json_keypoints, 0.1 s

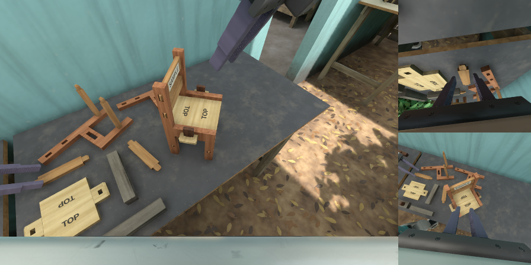R 422 -45 364, 33 32 -89, 70 -72 -1, 28. L 329 495 38, 41 -57 -71, 82 58 0, 52. Base. Head 0 54. Camera 143 0 525, 58 0 -81, 0 -100 0
{"right": {"points": [383.2, -84.2, 470.6, 405.7, -28.3, 364.1, 438.9, -62.5, 363.9]}, "left": {"points": [279.7, 563.7, 123.4, 358.1, 515.7, 38.2, 299.0, 473.8, 38.2]}, "base": [0.0, 0.0, 0.000], "head": [0.000, 0.948]}

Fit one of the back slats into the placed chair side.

{"right": {"points": [383.3, -84.1, 470.8, 405.7, -28.3, 364.2, 438.8, -62.6, 363.9]}, "left": {"points": [282.6, 558.5, 107.3, 361.1, 510.9, 22.0, 302.2, 468.9, 21.9]}, "base": [0.0, -0.1, 0.000], "head": [-0.001, 0.947]}
